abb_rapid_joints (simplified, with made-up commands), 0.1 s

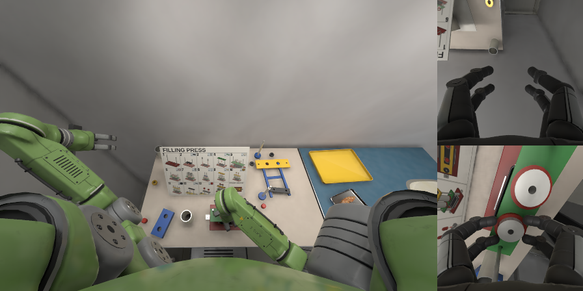R joints -49 -56 60 93 139 121 -16, 220 -31 921, -1 1 -100, -91 -41 1, 39, tips 18 -27 131, 18 28 131, -18 28 131, -18 -26 131. L joints 48 -15 74 80 137 156 -10, 439 458 1199, 50 1 -87, 0 100 1, 58, tips 19 37 147, 18 -37 147, -18 -37 146, -18 37 147. Torso joints 841. Base. Camera 103 1 1676, 56 0 -83, -1 -100 0
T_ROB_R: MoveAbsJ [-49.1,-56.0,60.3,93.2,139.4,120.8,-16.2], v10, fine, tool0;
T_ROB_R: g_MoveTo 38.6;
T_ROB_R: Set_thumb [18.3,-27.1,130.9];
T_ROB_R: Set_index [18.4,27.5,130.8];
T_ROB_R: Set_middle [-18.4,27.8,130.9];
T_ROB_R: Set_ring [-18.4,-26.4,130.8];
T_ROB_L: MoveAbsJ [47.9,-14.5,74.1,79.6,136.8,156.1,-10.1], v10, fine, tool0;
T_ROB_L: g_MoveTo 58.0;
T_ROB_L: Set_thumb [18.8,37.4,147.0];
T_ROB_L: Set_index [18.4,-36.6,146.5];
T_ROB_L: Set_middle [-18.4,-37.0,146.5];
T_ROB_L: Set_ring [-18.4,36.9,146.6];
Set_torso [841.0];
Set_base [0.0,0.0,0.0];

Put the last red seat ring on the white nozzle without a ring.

T_ROB_R: MoveAbsJ [-49.1,-55.9,60.3,93.1,139.5,120.8,-16.2], v10, fine, tool0;
T_ROB_R: g_MoveTo 40.9;
T_ROB_R: Set_thumb [18.2,-28.1,130.9];
T_ROB_R: Set_index [18.4,28.5,130.8];
T_ROB_R: Set_middle [-18.4,28.8,130.9];
T_ROB_R: Set_ring [-18.4,-27.4,130.7];
T_ROB_L: g_MoveTo 58.1;
T_ROB_L: Set_thumb [18.2,37.7,146.2];
T_ROB_L: Set_index [18.4,-37.4,146.9];
T_ROB_L: Set_middle [-18.4,-37.1,147.2];
T_ROB_L: Set_ring [-18.4,37.3,146.3];
Set_base [-0.1,0.2,0.0];
